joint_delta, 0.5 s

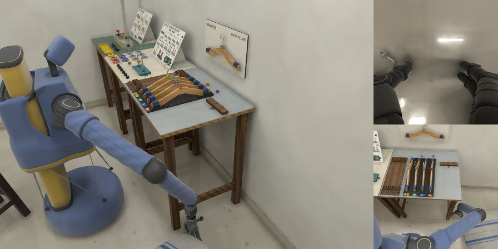R joints 66 54 -127 75 -33 -3 -156, 596 -600 23, -1 -2 -100, 3 -100 2, 110, tips 0 -67 176, 15 65 178, -15 66 178. Torso joints 311. Base. Camera 152 -1672 1651, 32 78 -54, 91 -40 -4

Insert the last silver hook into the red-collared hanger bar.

R499494500456501533482501t500500501i500500500m500502499 B500500500
